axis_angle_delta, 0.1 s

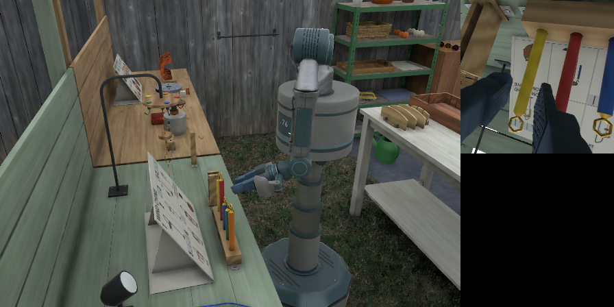R 540 161 950, 63 -61 -47, 69 72 -1, 28. Base. Camera 1190 1118 1676, -49 -75 -45, -83 56 -2

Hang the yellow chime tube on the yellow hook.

position: 0.4 -0.4 -0.1; rotation: 0.28 -0.34 0.90 0.2
base: 0.0 0.0 0.0
